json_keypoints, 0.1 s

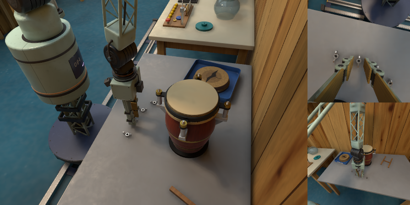R 456 -246 717, 0 -1 -100, 9 100 -1, 36. Base. Camera 678 -871 1470, -13 68 -72, 99 13 -7
{"arm": {"points": [456.1, -245.5, 837.0, 453.3, -273.9, 717.2, 458.5, -218.4, 716.9]}, "base": [0.0, 0.0, 0.000]}

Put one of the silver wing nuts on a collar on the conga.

{"arm": {"points": [456.0, -245.5, 837.0, 455.0, -256.1, 717.1, 456.9, -236.2, 717.0]}, "base": [0.0, 0.1, 0.000]}
